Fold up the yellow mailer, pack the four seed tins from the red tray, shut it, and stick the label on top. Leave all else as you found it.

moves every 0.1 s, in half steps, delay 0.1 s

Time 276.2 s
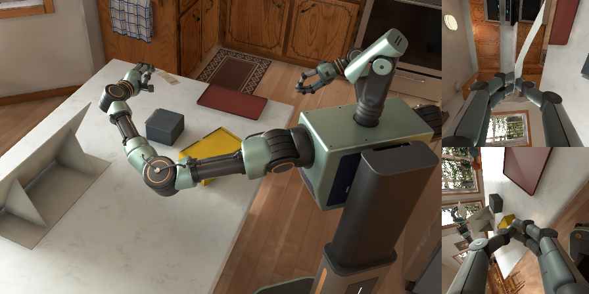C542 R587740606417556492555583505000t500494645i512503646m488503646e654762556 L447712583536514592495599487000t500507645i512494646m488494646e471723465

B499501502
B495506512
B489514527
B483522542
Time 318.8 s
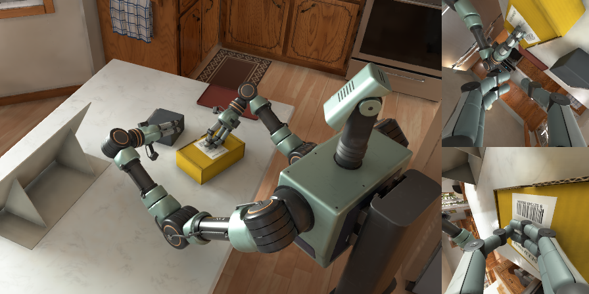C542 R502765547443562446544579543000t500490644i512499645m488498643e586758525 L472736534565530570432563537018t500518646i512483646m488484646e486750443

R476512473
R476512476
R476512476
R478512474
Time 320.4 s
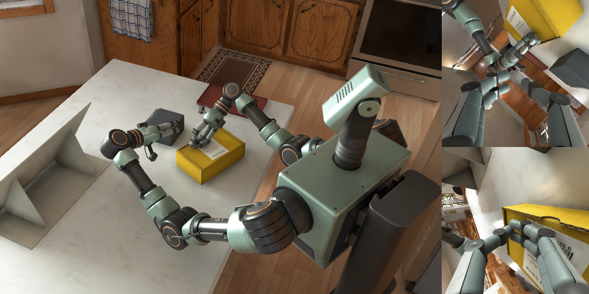C542 R490766548443561446544579543000t500489644i512498644m488497643e578750526 L471736534565530570432563537018t500518646i512483646m488484646e486750443

R530512521 L504498501
R530512521
R527512521
R527512521
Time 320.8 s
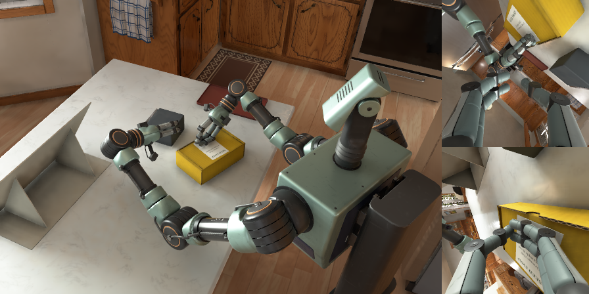C542 R494766552443561446544579543000t500489644i512498644m488497643e581751529 L471736534565530570432563537018t500518646i512483646m488484646e486750443

R527512521
R523512517
hold
hold
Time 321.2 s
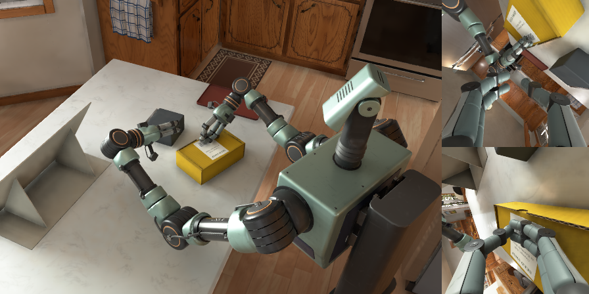C542 R498766556443561446544579543000t500489644i512498644m488497643e583751531 L471736534565530570432563537018t500518646i512483646m488484646e486750443

hold
hold
R507512501
L503498503
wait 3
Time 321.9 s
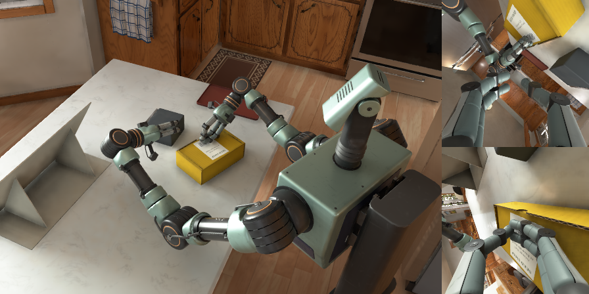C542 R498766556443561446544579543000t500489644i512498644m488497643e584751531 L471736534565530570432563537018t500518646i512483646m488484646e486750443

R507494501t500499500i500504502m500511504
R508476503t500492501i500513503m500519505
R517454511t500481501i500520502m500523504
R527438521t500479501i500524501m500524501 L504498499
R544432533t500485500i500520500m500519500
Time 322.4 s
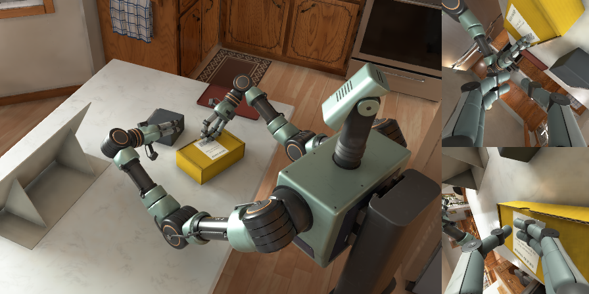C542 R499761557443562446545579542011t500482645i512508647m488512647e584750532 L471736535565530570432563537018t500518646i512483646m488484646e486750443

R555434541t500494500m500512500
R568440551m500505500
R573448554
R575460553t500501501m500499500
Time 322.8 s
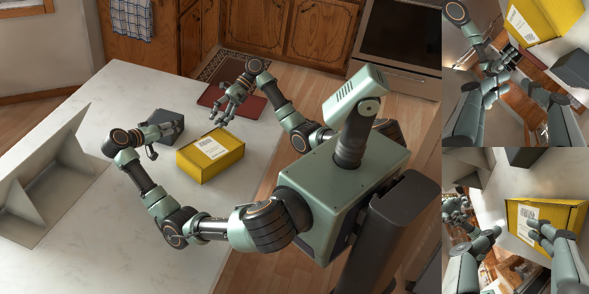C542 R510748566443562446545579543043t500468645i512527647m488530647e589745541 L471736535565530570432563537018t500518646i512483646m488484646e486750443

R573468551
R562476540500502503500t500501500
R549482530t500501500
R530490516
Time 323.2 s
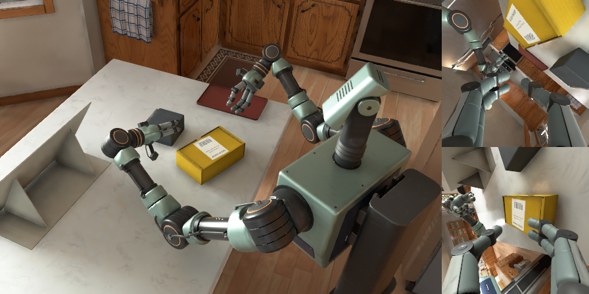C542 R524741577442561446544579542042t500469646i512528647m488529647e599742549 L472736535565530570432563537018t500518646i512483646m488484646e486750443

Rt500501500m500499499
Rt500501500
hold
hold
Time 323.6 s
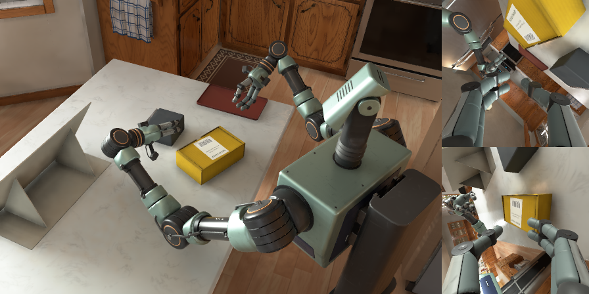C542 R528740579441561446544579542041t500470646i512528647m488528647e601741551 L472736535565530570432563537018t500518646i512483646m488484646e486750443

hold
hold
hold
hold
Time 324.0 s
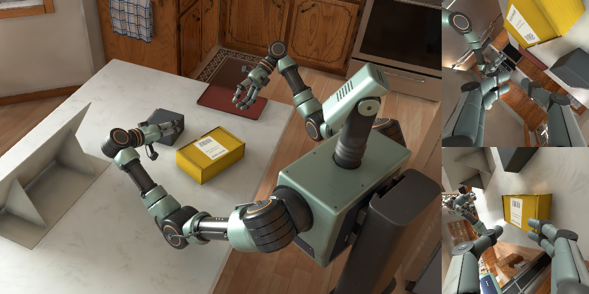C542 R528740579442561446544579542041t500470646i512528647m488528646e601741551 L472736535565530570432563537018t500518646i512483646m488484646e486750443

hold
hold
hold
hold
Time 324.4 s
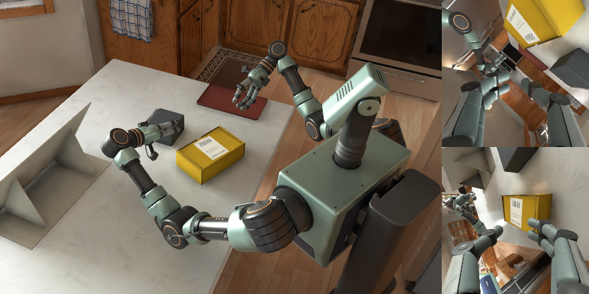C542 R528740579442561446544579542041t500470646i512528647m488528646e601741551 L471736535565530570432563537018t500518646i512483646m488484646e486750443

done
